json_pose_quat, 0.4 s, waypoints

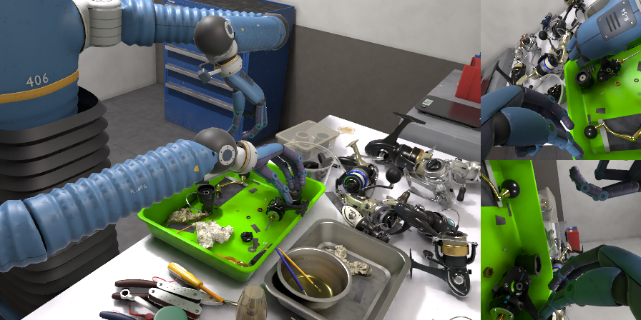R 745 190 77, 56 36 -75, -21 93 29, 24, tips 15 22 144, 23 61 142, 6 61 142, -10 62 137. L 556 241 137, -14 -4 -99, -84 -53 14, 23, tips 15 -23 144, 24 -61 142, 6 -61 142, -9 -32 70. Camera 1088 -529 608, -48 72 -51, 80 59 8
{"right": {"position": [0.745, 0.190, 0.077], "rotation": [0.311, -0.052, 0.933, 0.175], "gripper": 0.024, "thumb": [0.015, 0.022, 0.144], "index": [0.023, 0.061, 0.142], "middle": [0.006, 0.061, 0.142], "ring": [-0.010, 0.062, 0.137]}, "left": {"position": [0.556, 0.241, 0.137], "rotation": [0.050, 0.872, -0.484, -0.052], "gripper": 0.023, "thumb": [0.015, -0.023, 0.144], "index": [0.024, -0.061, 0.142], "middle": [0.006, -0.061, 0.142], "ring": [-0.009, -0.032, 0.070]}}

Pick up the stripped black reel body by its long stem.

{"right": {"position": [0.754, 0.180, 0.045], "rotation": [0.313, -0.052, 0.931, 0.179], "index": [0.023, 0.061, 0.143], "ring": [-0.010, 0.063, 0.138]}, "left": {"position": [0.556, 0.242, 0.136], "thumb": [0.015, -0.022, 0.144], "ring": [-0.009, -0.032, 0.071]}}
